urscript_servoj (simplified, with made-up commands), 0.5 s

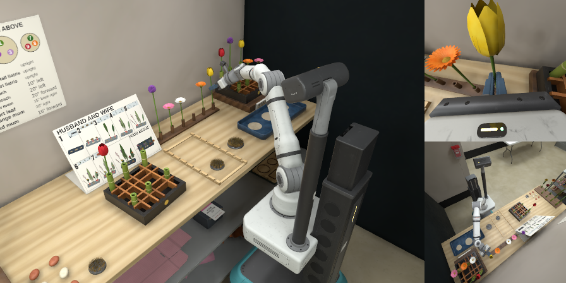R joints 32 37 75 60 43 -84, 769 -283 149, 78 21 -59, 26 -96 0, 4. Torso joints 296. Base. Camera -425 988 1034, 56 -59 -58, -74 -67 -2
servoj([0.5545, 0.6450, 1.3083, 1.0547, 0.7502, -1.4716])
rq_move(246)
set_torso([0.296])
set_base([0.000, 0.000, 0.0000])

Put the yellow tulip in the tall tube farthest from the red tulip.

servoj([0.5413, 0.5922, 1.1899, 0.8756, 0.8267, -1.2237])
rq_move(255)
set_base([0.000, 0.000, 0.0002])
